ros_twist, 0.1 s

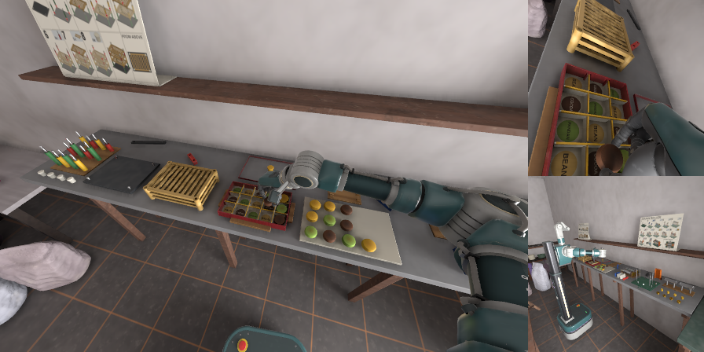R 496 47 52, -1 0 -100, 56 83 -1, 17, tips 15 25 124, 15 68 125, 6 45 66, -10 42 58, -21 41 53. Base. Head 9 46. Camera 133 9 543, 69 10 -72, 15 -99 0

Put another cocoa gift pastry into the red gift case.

twist: {linear: {x: 0.000, y: 0.000, z: -0.030}, angular: {x: 0.00, y: 0.00, z: 0.00}}
gripper: {position: 0.002}
thumb: {thumb_x: 0.000, thumb_y: 0.000, thumb_z: 0.000}
index: {index_x: 0.000, index_y: 0.000, index_z: 0.000}
middle: {middle_x: 0.000, middle_y: 0.000, middle_z: 0.000}
ring: {ring_x: 0.000, ring_y: 0.000, ring_z: 0.000}
little: {little_x: 0.000, little_y: 0.000, little_z: 0.000}
cmd_vel: {linear: {x: 0.000, y: 0.000}, angular: {z: 0.00}}
head: {pan: 0.00, tilt: 0.00}
